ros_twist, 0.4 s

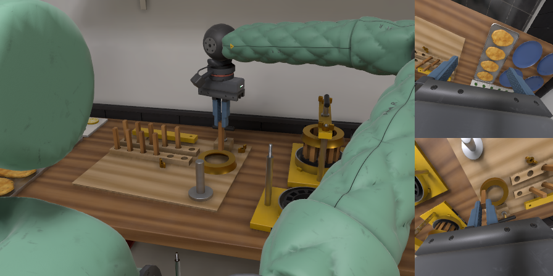R 804 -133 166, 1 1 -100, 37 93 1, 11. L 697 376 317, 0 0 -100, 0 100 0, 110. Camera -158 -247 582, 89 14 -43, 14 -99 -2

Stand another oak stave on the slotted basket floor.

right_twist: {linear: {x: -0.167, y: -0.214, z: 0.047}, angular: {x: 0.00, y: -0.01, z: -0.29}}
right_gripper: {position: 0.000}
left_twist: {linear: {x: 0.001, y: -0.001, z: 0.000}, angular: {x: 0.00, y: 0.00, z: 0.00}}
left_gripper: {position: 0.110}
